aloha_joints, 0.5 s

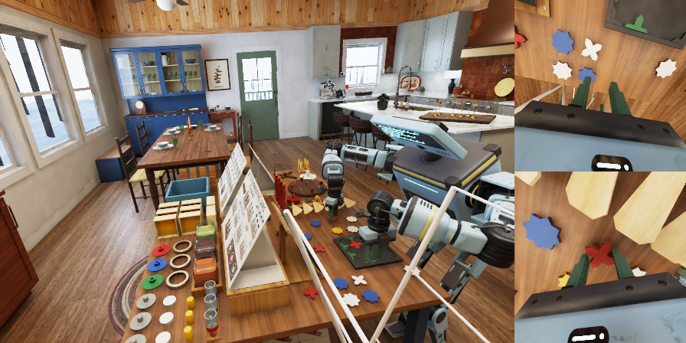R joints 133 56 -112 122 -89 77 -58, 434 -257 28, -1 0 -100, -85 -53 1, 42. L joints 121 35 -79 89 89 -102 -43, 563 193 130, 0 1 -100, -99 13 0, 34. Torso joints 359. Base. Camera 1159 812 763, -27 -90 -35, -95 31 -6
[2.107, 0.608, -1.374, 1.559, 1.561, -1.778, -0.757, 0.31, 2.329, 0.980, -1.952, 2.127, -1.561, 1.345, -1.008, 0.38, 0.359, 0.000, 0.000, 0.000]

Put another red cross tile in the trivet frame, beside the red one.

[2.111, 0.608, -1.373, 1.560, 1.562, -1.780, -0.756, 0.31, 2.376, 0.742, -1.888, 2.132, -1.465, 1.357, -0.811, 0.36, 0.358, 0.000, 0.000, 0.000]
